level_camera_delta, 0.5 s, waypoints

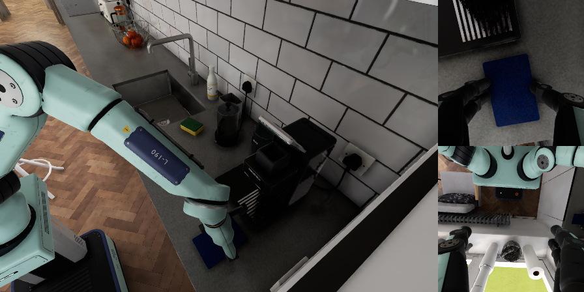R -565 146 -79, 0 100 0, 83 0 55, 152, tips 0 -92 177, 15 90 178, -15 90 178. L 17 653 239, 14 99 9, 43 3 -90, 79, tips 0 49 177, 15 -51 178, -15 -53 178. Camera 678, 0 73 69, 100 -1 0

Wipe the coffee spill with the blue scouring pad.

R501500500500500500500 L504504483501500500502t500505500i500500500m500504500
